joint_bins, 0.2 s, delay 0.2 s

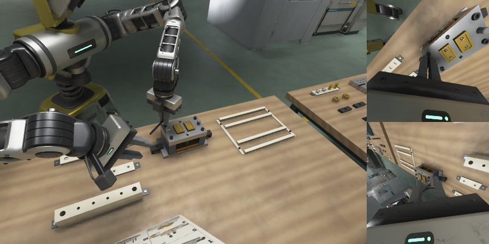R joints 94 65 -81 99 -63 63 -125, 499 -212 238, 30 64 -71, -29 -64 -71, 28. L joints 112 9 -114 87 114 -73 -24, 440 0 130, 0 2 -100, 100 -7 0, 5. Torso joints 412. Base. Camera 696 -438 627, -27 66 -70, 89 45 8

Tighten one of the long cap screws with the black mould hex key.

128 128 128 128 128 128 128 64 126 129 131 128 126 125 110 0 128 128 128 128
